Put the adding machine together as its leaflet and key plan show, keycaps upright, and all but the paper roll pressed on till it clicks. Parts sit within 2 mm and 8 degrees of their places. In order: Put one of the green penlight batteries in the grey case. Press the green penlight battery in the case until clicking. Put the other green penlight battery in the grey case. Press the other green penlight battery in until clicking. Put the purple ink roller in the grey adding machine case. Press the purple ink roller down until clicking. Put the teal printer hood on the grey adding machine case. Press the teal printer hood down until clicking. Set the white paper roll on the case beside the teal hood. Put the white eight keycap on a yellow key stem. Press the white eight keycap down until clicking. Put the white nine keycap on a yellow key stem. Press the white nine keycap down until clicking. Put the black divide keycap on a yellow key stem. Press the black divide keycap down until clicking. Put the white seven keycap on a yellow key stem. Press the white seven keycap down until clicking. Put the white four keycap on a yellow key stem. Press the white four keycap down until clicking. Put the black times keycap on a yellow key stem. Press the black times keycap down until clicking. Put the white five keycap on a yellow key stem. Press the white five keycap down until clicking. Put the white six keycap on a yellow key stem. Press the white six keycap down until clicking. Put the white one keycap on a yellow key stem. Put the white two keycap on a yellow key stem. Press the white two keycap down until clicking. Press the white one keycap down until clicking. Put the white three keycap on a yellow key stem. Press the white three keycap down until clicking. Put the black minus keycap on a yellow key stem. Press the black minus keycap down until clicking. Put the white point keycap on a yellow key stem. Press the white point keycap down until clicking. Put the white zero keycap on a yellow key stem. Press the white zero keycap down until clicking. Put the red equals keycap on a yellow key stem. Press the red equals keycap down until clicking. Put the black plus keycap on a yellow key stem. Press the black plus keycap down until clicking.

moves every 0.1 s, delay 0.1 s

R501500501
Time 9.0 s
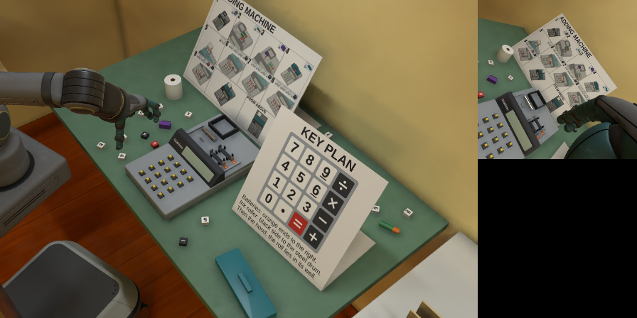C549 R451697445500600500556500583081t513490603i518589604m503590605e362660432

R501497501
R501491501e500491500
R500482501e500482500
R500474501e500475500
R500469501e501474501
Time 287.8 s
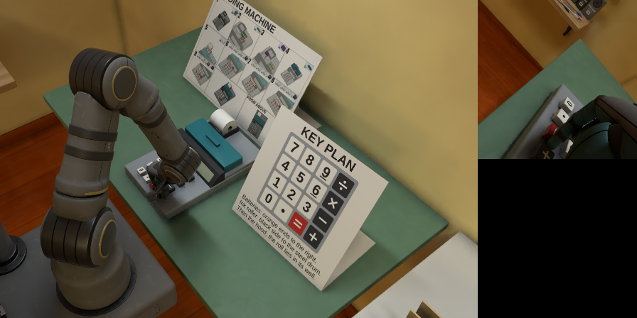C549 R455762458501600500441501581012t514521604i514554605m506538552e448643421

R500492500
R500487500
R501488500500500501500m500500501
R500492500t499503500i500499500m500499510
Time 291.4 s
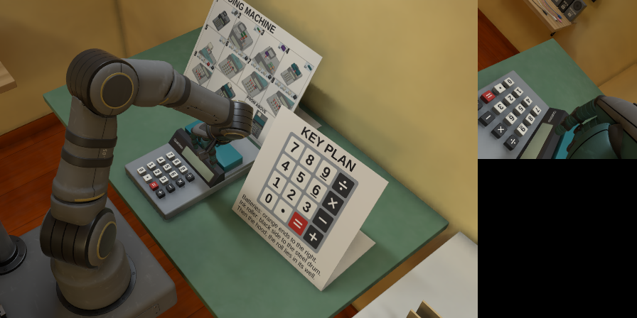C549 R483734463500600500441500580041t513502605i513575606m506537562e450637412

hold
hold
hold
hold
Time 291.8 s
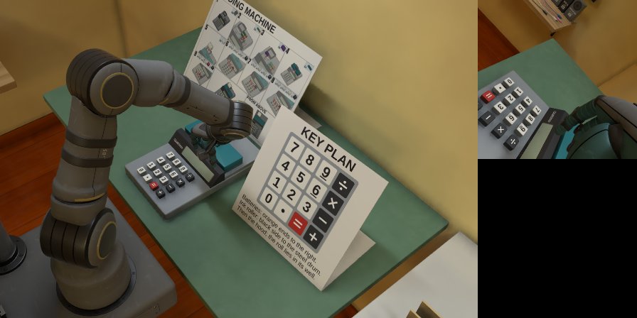C549 R483734463500600500441500580041t513502605i513575606m506537562e450637412

done
